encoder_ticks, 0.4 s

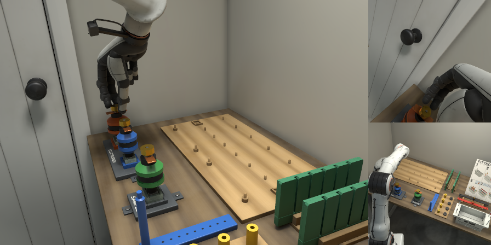R joints 10 16 98 15 89 -130, 567 54 984, -5 4 -100, 17 99 3, 35, tips 20 39 176, 34 96 178, 8 94 177, -14 57 88, -30 55 80. Torso joints 453. Camera 155 -610 1228, 65 66 -38, 69 -72 -5
2163,2233,3163,2216,3056,569,35,20,39,176,34,96,178,8,94,177,-14,57,88,-30,55,80,453

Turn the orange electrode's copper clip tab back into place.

2162,2214,3176,2228,3028,617,26,22,42,176,34,93,178,9,92,177,-14,57,94,-30,56,84,453
